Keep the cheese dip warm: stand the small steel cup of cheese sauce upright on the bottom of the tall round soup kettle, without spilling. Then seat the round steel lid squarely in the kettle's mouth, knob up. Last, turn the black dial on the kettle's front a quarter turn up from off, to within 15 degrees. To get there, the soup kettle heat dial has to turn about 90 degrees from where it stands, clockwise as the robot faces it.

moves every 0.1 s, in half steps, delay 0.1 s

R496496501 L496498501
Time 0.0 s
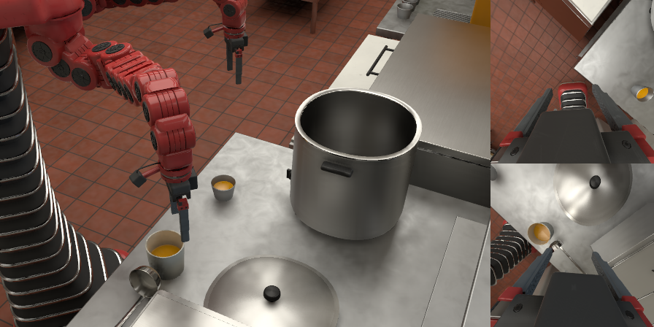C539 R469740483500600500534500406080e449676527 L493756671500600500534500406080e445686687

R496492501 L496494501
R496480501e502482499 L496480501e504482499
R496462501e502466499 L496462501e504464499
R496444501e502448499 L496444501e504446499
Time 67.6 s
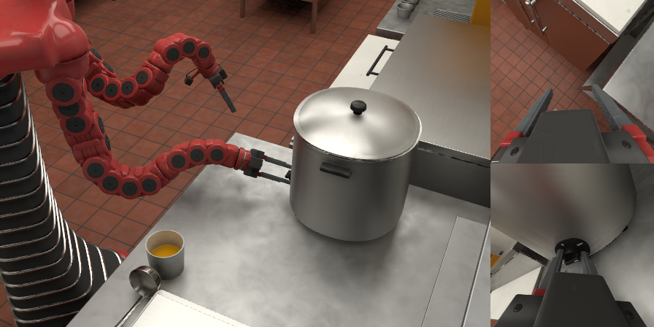C539 R540797597595529491473571435033e431799591 L489797691542590504531490406080e425755660

hold
R498498501
hold
hold
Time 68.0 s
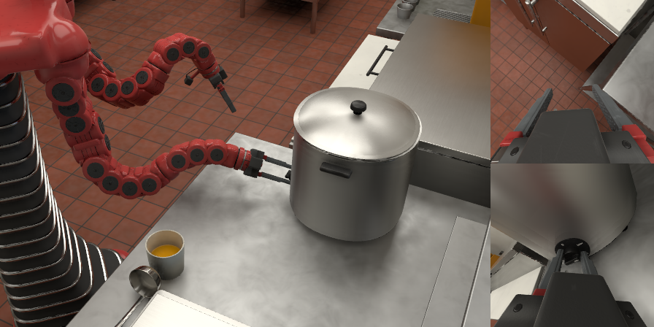C539 R540797597595529491473571435033e431799591 L489797691542590504531490406080e425755660

hold
R498498501500500500523
hold
hold
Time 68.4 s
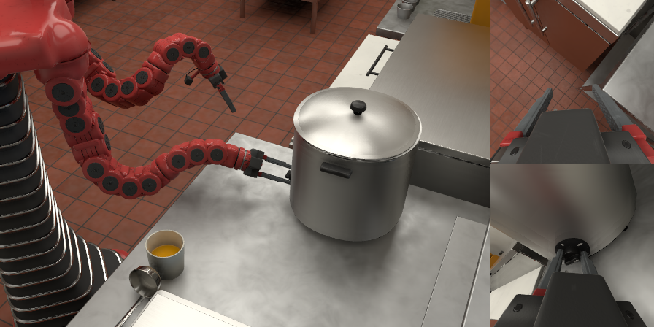C539 R540798597595529491473571435046e431799591 L489797691542590504531490406080e425755660

hold
hold
hold
R494494500500500500524
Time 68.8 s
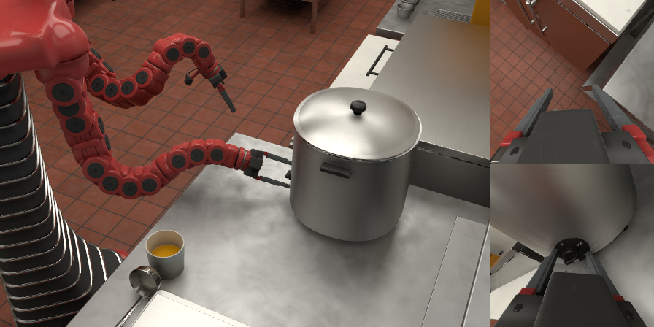C539 R540797597595529491473571435056e431799591 L489797691542590504531490406080e425755660

R486486496500502500500
R471478495
R455468499
R440464504
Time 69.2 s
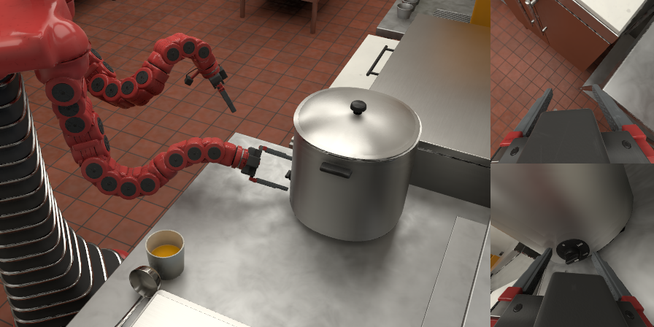C539 R536795596595529491472571436080e429798591 L489797691542590504531490406080e425755660

R434460506
R439462507
R453468506
R468478505
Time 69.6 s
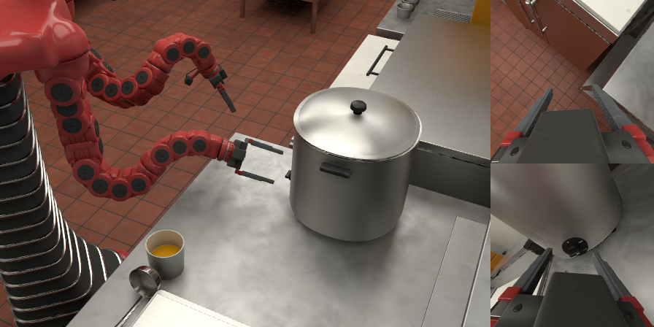C539 R527789597595529491472571436080e424798590 L489797691542590504531490406080e425755660

R482490502
R492494501
hold
hold
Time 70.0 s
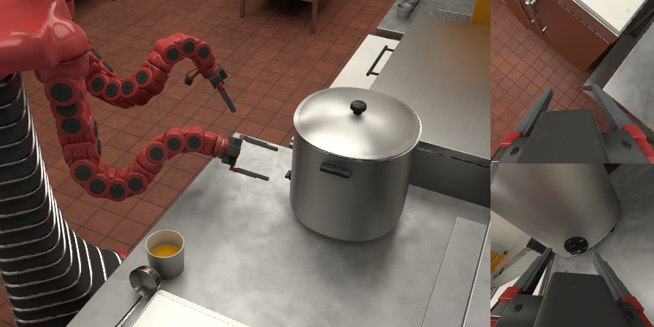C539 R524787597595529491472571436080e422797590 L489797691542590504531490406080e425755660

hold
hold
hold
R497496503
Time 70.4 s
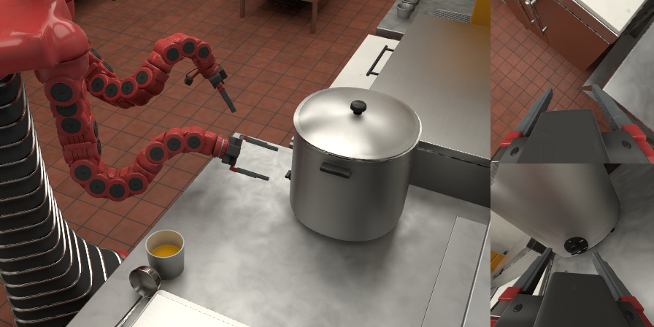C539 R524787598595529491472571436080e422797590 L489797691542590504531490406080e425755660

hold
hold
hold
hold
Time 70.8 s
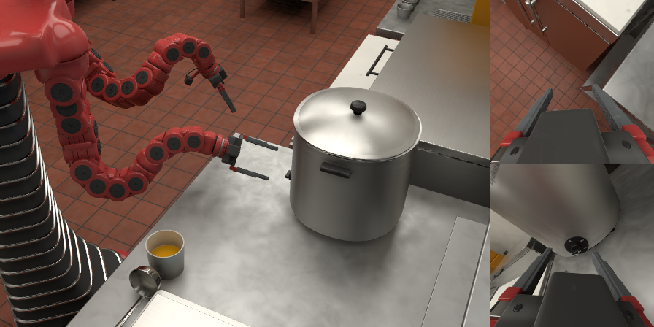C539 R524787598595529491472571436080e422797590 L489797691542590504531490406080e425755660

hold
hold
hold
hold
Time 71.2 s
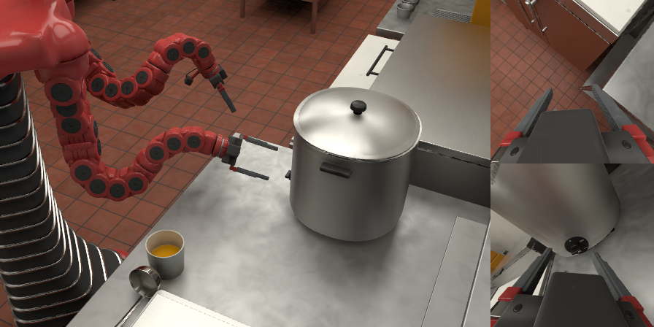C539 R524787598595529491472571436080e422797590 L489797691542590504531490406080e425755660

hold
hold
hold
hold
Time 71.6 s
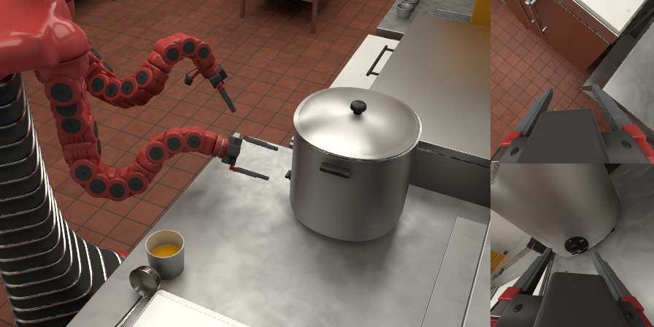C539 R524787598595529491472571436080e422797590 L489797691542590504531490406080e425755660

hold
hold
hold
hold
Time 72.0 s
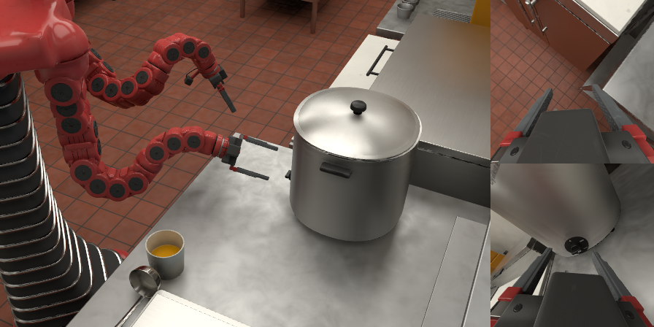C539 R524787598595529491472571436080e422797590 L489797691542590504531490406080e425755660

done
